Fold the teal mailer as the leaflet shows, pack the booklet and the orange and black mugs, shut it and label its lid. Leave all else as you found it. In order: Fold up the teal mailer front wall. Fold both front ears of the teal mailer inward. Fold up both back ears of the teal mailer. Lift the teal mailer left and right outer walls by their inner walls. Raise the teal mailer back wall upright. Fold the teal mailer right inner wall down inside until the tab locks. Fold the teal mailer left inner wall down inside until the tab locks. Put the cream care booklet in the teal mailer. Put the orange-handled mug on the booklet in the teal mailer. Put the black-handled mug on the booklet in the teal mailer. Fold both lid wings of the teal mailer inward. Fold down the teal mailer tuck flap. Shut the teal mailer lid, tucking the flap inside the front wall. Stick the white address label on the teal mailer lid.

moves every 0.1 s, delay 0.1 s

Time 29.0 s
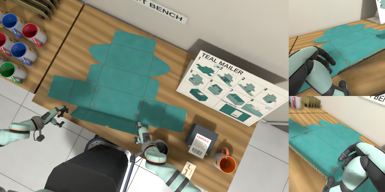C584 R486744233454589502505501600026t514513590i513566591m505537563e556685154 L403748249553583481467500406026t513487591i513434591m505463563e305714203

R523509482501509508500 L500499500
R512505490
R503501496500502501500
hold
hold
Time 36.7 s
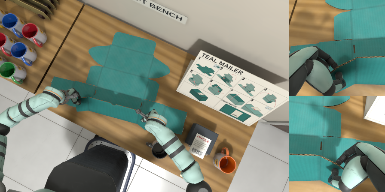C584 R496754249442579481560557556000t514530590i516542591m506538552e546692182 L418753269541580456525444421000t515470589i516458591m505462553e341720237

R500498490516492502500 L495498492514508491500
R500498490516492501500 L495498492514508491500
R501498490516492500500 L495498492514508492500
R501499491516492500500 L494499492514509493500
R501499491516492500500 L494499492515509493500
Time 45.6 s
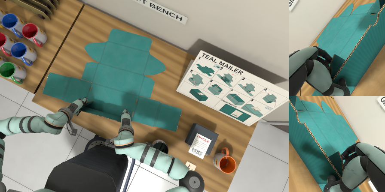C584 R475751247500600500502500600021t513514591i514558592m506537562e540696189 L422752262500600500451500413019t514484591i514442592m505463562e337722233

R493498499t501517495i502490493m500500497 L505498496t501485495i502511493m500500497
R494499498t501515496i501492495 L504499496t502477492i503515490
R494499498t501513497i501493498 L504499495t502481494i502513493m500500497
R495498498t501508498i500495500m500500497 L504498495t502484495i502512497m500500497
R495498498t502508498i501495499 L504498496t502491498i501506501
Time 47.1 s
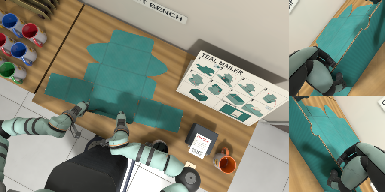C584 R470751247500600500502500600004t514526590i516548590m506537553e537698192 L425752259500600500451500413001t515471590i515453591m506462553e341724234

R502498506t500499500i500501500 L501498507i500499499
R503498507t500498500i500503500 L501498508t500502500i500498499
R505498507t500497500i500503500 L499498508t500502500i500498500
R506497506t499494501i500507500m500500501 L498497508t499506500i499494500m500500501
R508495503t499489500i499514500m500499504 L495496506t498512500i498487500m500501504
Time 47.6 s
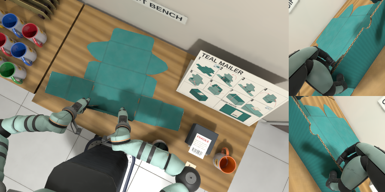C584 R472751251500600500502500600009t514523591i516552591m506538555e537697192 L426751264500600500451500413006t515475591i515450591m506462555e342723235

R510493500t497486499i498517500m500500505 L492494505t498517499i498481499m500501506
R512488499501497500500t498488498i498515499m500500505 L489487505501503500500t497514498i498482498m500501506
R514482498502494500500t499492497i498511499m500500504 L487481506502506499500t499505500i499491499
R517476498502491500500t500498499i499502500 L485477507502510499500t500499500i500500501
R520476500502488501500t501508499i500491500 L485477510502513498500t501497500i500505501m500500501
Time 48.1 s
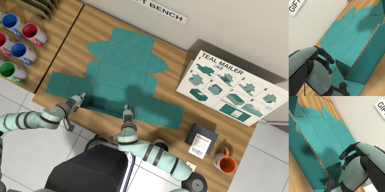C584 R478745251500600502496498600033t512509591i513572590m506537561e542693188 L420745267501600501446502416031t512490591i513429590m506464561e336719236

R526484508503485501500t501502499i500496501m500500501 L487484519502515498500
R532495517503484501500t500504500i500495500 L489494529502516498500
R534501522503483501500t501511498i502489498m500500498 L491500535502517497500i500501500
R534504525504483501500t500501500i500498500m499500500 L493505537502517497500
R531511529504485501500i500502501m500500501 L496512539503516497500
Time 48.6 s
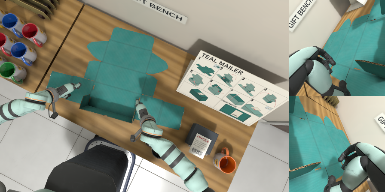C584 R492741258497600506470494595023t513515590i514564590m506537562e549684179 L415740280505600504426506434026t513487591i513434591m506464562e327710236

R525520532504487501500t500494501 L500520540503514497500
R518527534503490500500m500500501 L505528538502510498500
R513532535502493500500 L509533535502507499500
R509535535502494500500 L510534533502506499500
R508534533502494500500 L510534532502505499500
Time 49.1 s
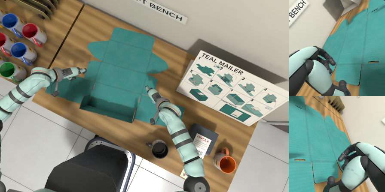C584 R506755279493599510450488586026t513513591i514566591m505537562e543691186 L416755303511599505412512453026t513487591i513434591m506464562e337714240

R506529527502495500500 L508529527502504500500
R503522519501496499500 L507521519501503500500
R500512509501498499500 L505511509501502500500
hold
R498499498
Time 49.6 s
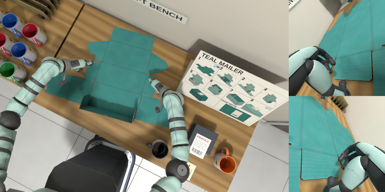C584 R509767290492599511444486582026t513513591i514566591m505537562e529705197 L420767315513599505410514459026t513487591i513434591m506464562e354717244

hold
hold
R500504502 L501504502
R502509506500499500500 L502510505
R502512507 L502512505
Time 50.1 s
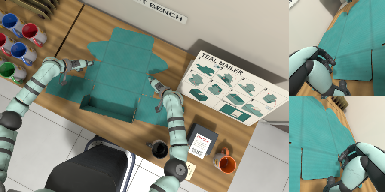C584 R509769291492599511444486582026t513513591i514566591m505537562e527706198 L420769316513599506410514459026t513487591i513434591m506464562e355717244

R501512506 L502512504
R498508503 L503507501
R495503500 L504502498
R494499499 L505500497
R493498500 L506500497
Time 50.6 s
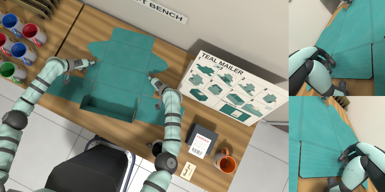C584 R508774294492599511443486581026t513513590i514566591m505537562e518709203 L422773317513599506410514459026t513487590i513434591m506464562e361718244

R494497500 L505498497
R494495500t501501500 L505496497
R494490500 L505491497
R494486500t504503499 L505487497t504497499
R494485500 L506485496
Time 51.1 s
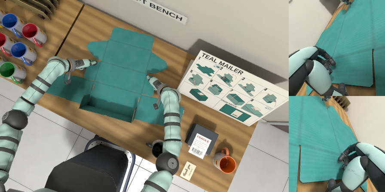C584 R507772295492599511443486581028t509511592i514566591m505537562e519708203 L424772317512599506410513459028t510490592i513434591m506464562e361718245

R493486499t506504498 L506486496t506496498
R494491499t507504498 Lt507495498
Rt508505498 L504496497
Rt508504498 Lt508495497
R495499500t508504498
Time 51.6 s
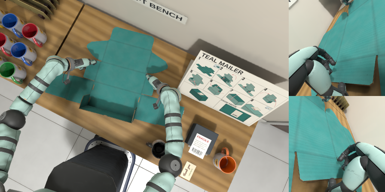C584 R506768295492599511443486581027t510512591i514566591m505537562e522706202 L424768317512599506410513459027t510488591i513434591m506464562e359716245

Lt509495497
Rt509504498 Lt509496498
hold
Rt510503498
Lt509497499
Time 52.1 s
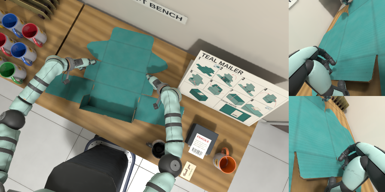C584 R506767295492599511443486581025t512513590i514566591m505537562e522706203 L424767317512599506410513459025t512486590i513434591m506464562e359716245

R492498500 L508498497
R488493501t510503498e500494503 L511493496t509498499
R483489502500500500500 L516489494t508497499
R479488504 L521488493500500500500
R476494505499499500500t509501499 L525493492499501501500
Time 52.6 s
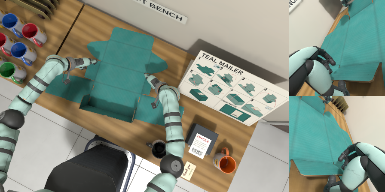C584 R503762295493599511442487581022t514516589i514566591m505537562e523703203 L427763316512599506409513460025t512486590i513434591m506464562e359715246

R474500505498497499500t507498501 L527499491499502502500t507499499
R475506505498497499500t504496502 L527506491499503502500t506500500
R477510505498497499500t503493503 L525512492499503502500t504503501
R478512504498497498500t501490503 L523514492499503503500t502506503
R477508505499497498500t500492502 L522509493500503502500t499507502
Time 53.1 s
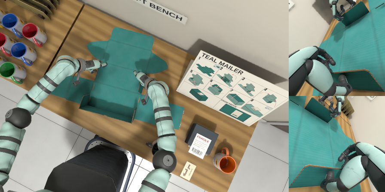C584 R491763298494600507438491578023t520516589i514566591m505537562e516701208 L440763312508600503407508464022t519483589i513434591m506464562e368712248

R479506503499496498500t499495501 L519506491500503502500t498504502
R481508501499496498500t497498501 L517508490500504502500t497503501
R484510502499497498500t496499500 L514510492500503502500t498502501
R488510501499498499500t496501500 L511511495499502502500
R492508497499499499500t497502500 L506508497
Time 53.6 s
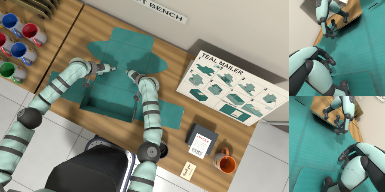C584 R481768301497600504433495574029t517509591i514566591m505537562e501702214 L449768309504600501405504470027t515488591i513434591m506464562e379712247

L502503498500501500500
Rt500502499 Lt499499500
R500498497500500500500t500502499
hold
Lt500499499
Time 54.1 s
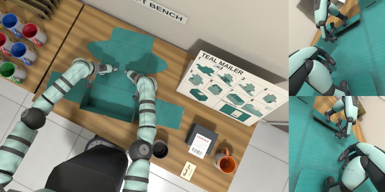C584 R480770301497600503432496573027t515512590i514566591m505537562e493702216 L450770309503600501404503471027t515488591i513434591m506464562e383711247

R499498496t501501500 Lt500499499
hold
Rt502501500 Lt500499500
L499498497
Lt501499500
hold
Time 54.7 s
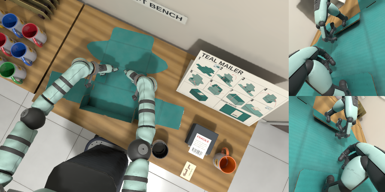C584 R480770301497600503432496573025t516513590i514566591m505537562e492702217 L450770309503600501404503471025t514487590i513434591m506464562e383711247

L500498498
Rt500499500 Lt501500500
hold
R503493497501501500500 L497494499500499500500t500501500
R507487495501503501500t499500500 L493488500501497499500
R512483492501503501500t499500500 L488483501501497498500
R517480491 L482480502500498499500
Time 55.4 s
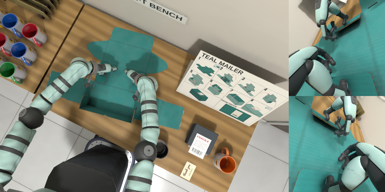C584 R481768301497600503434496575026t516513590i514566591m505537562e501702214 L449768309504600501405504469026t515487590i513434591m506464562e380712247

R518473492 L479475504
R518467492e527483493 L480468504
R523467485501501501500t499500500 L473467499500499499500t499500500
R530473474501503502500 L461473492501497498500
R534482464501504502500 L453482486501496498500
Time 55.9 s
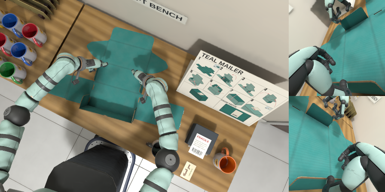C584 R490756298497600504435495576026t515513590i514566591m505537562e521696208 L440756311505600502406505467026t515487590i513434591m506464562e365710249

R536489459502505502500 L449490483501496498500
R537493458502505502500 L447494483500495498500
R538495458502505502500e533492457 L446495483500495497500
R539496459502505502500 L446496484501495497500
R539497460502505501500 L445497485501495498500
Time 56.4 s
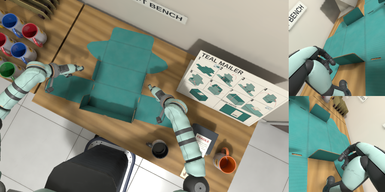C584 R512748276495599509443489581026t514513590i514566591m505537562e545690185 L410748303509599505409510459026t514487590i513434591m506464562e335711240

R539504464503506498500 L447504488503494500500
R541514469504507495500 L449514493506493502500
R540524477506508491500 L454524501510492505500
R537534486507508487500 L461533507513492508500
R532534492507507487500 L468534509512492508500
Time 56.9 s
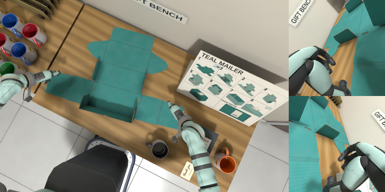C584 R534754258503598517452486587026t514513590i514566591m505537562e554689164 L382754299506599516415514449026t514487590i513434591m506464562e315711224

R525528495506506489500 L475529508510493507500
R516518496504504493500 L484519504507496505500
hold
Re499500503
R499499499500500499500
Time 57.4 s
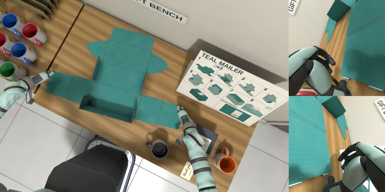C584 R546767256520595525458485590026t514513590i514566591m505537562e553694160 L371767303494595531419513444026t514487590i513434591m506464562e314717217

L500499500
hold
hold
L500498499501500500500
R500500499 L499500499
